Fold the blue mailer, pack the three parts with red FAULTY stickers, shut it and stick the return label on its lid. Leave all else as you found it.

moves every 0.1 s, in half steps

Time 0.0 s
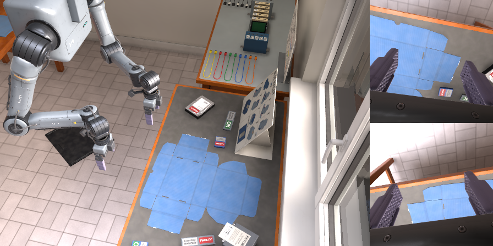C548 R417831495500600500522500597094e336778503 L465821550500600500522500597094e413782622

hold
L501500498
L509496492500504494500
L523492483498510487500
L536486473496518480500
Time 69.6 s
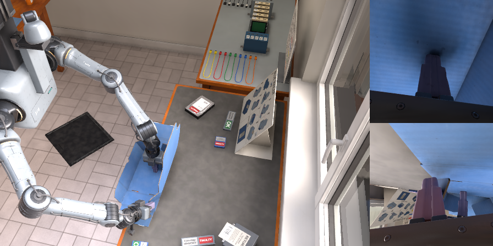C548 R465883470545563564411528536000e368798423 L466889521505600494597494476000e419790576

R472490545490496515500e505470491
R482486548491496516500
R494484547491496516500
R497486550484498515500
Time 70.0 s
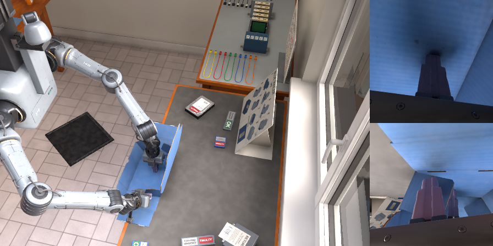C548 R462880480536573559407520532000e371793423 L466889521505600494597494476000e419790576

R493490554471500512500
R499498550461504511500
R517508541458504512500
R531514535458504512500
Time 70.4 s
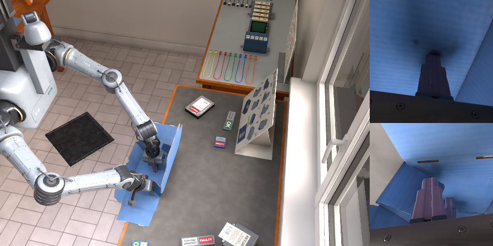C548 R464881490530589535406520528000e381788431 L466889521505600494597494476000e419790576

R539518525458504512500
R518508507483502504500
R476490482525498492500e453504444
R456488447554494486500e399518397
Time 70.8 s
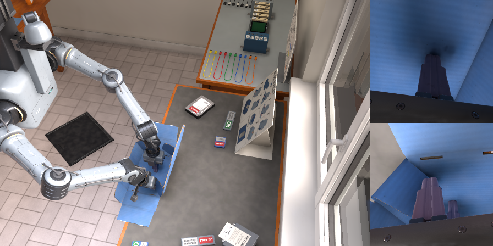C548 R464881490530588536406520528000e386786435 L467889521505600494597493476000e419790576

R471496423564494481500e397536414
R491500431550496482500
R497500463525498490500
R501500490
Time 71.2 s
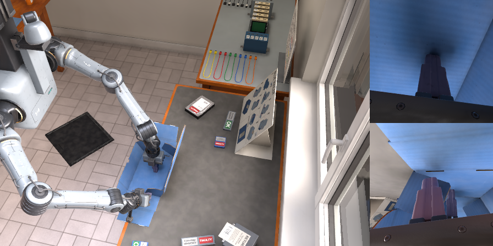C548 R461880479536571560407520532000e371792423 L467889521505600494597493476000e419790577

R500502497501500498500
hold
R498500499
hold
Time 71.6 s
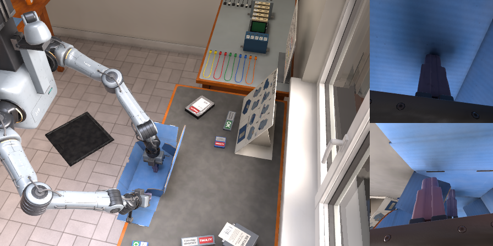C548 R461881479536571560407521532000e371792423 L467889521505600494597493476000e419790576

R484500494494502500500
R438504473477506499500
R397506451464508498500
R379506444459508499500
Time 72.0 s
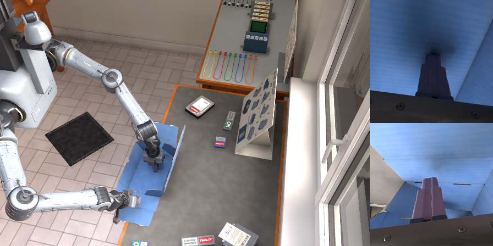C548 R446881472540581544409528531000e361789416 L467889521505600494597493476000e419790576

R381504451460508497500
R381508466466508497500
R384514485474506499500e433482477
R407516513e458490488
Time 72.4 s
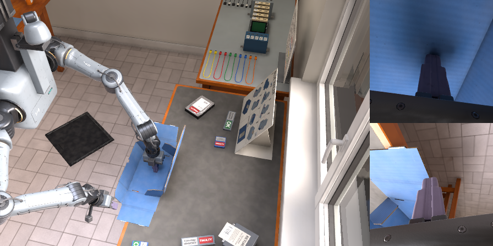C548 R421883467543588523411536529000e343784408 L467889521506600494597493476000e419790576

R442512537e483508498
R478510553e518516507
R511504552
R533500529
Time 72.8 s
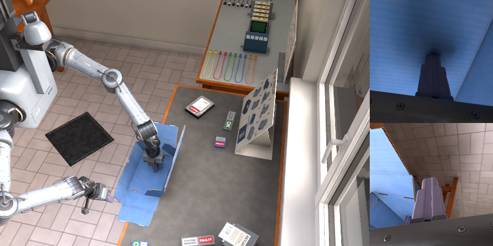C548 R419885477543588523411536529000e345786409 L467889521505600494597493476000e419790576

R544500507500500503500
R555500494508498509500
R561500494514496515500
R561508502517494517500
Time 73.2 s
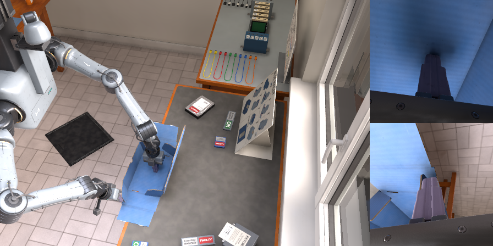C548 R431883476536588530408527529000e353786412 L467889521506600494597493476000e419790577

R555508513514494517500
R543486524515496516500
R535474530515496516500e550488525
R534474537515496516500
